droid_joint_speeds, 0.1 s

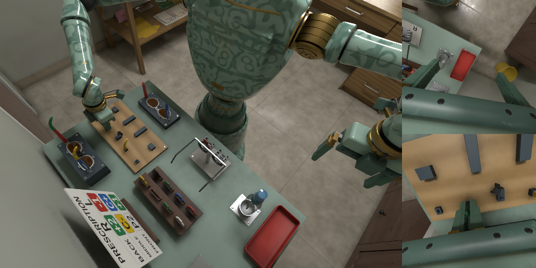R joints 99 43 -115 91 -113 76 -141, 523 -264 36, 3 -1 -100, 22 98 0, 6. L joints 153 77 -125 106 155 -132 77, 398 434 310, 0 0 -100, 0 100 0, 110. Torso joints 311. Base. Camera 736 235 759, -45 -22 -86, -53 85 6

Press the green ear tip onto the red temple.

[0.00, 0.00, 0.00, 0.00, 0.00, 0.00, 0.00, 1.00, 0.00, 0.00, 0.00, 0.00, 0.00, 0.00, 0.00, 0.00, 0.000, 0.000, 0.000, 0.00]
